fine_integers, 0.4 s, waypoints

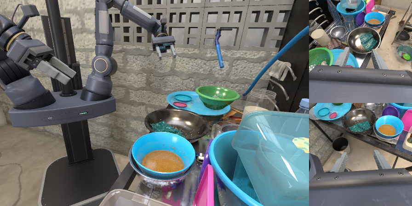R 437 34 1008, 15 74 -65, 98 -22 -2, 68. L 285 453 1045, 80 -20 -56, -33 -93 -13, 56. Camera 946 57 1108, -83 42 -37, 44 90 3
43695,3385,100768,-19202,-15280,-8606,6756,28546,45261,104518,26840,-5562,14519,5633

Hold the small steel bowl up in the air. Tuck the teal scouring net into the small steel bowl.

46594,14703,95351,-19462,-17512,-6817,6756,39781,48477,97912,28048,-12471,11577,3055
